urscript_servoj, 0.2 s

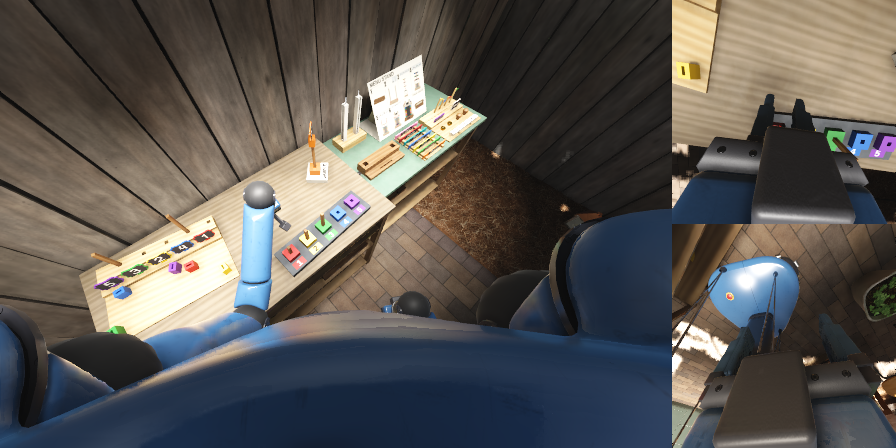R joints -9 -48 135 0 -86 9, 150 -204 856, 1 0 -100, 0 -100 0, 94. L joints -12 8 113 -15 -106 40, 515 178 974, 28 19 -94, 56 -83 0, 28. Torso joints 741. Base. Camera 94 -9 1648, 47 -7 -88, -14 -99 0
servoj([-0.1582, -0.8406, 2.3497, 0.0006, -1.5034, 0.1591]) # right
rq_move(0) # right
servoj([-0.2122, 0.1458, 1.9667, -0.2602, -1.8564, 0.6975]) # left
rq_move(179) # left
set_torso([0.741])
set_base([0.000, 0.000, 0.0000])

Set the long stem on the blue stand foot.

servoj([-0.0724, 0.1171, 2.0062, -0.2183, -1.8362, 0.5634]) # left
set_base([0.000, 0.000, 0.0001])
